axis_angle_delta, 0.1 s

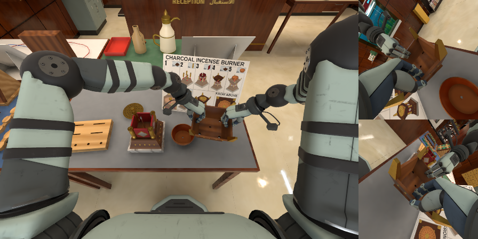R 440 -208 164, 0 0 -100, 19 98 0, 5, tips 13 31 104, 19 48 105, 6 49 106, -8 36 47. L 466 -67 162, 1 -1 -100, 19 98 -1, 5, tips 13 -31 104, 19 -48 106, 5 -49 105, -8 -35 47. Base. Head 0 55. Camera 127 -1 657, 57 0 -82, 0 -100 0

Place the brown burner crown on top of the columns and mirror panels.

right position: 0.5 4.5 1.7; rotation: -0.23 0.03 0.97 2.1; gripper: 0.0; thumb: 0.2 2.0 -0.8; index: -0.2 -0.9 -0.3; middle: -0.2 -1.2 -0.6; ring: 0.0 0.0 0.0
left position: 0.0 4.7 1.7; rotation: 0.25 0.03 0.97 2.1; gripper: 0.0; thumb: 0.2 -1.9 -0.8; index: -0.1 1.2 -0.4; middle: -0.1 1.0 -0.5; ring: 0.0 0.0 0.0
base: 0.0 0.0 0.0
head: -0.1 0.0
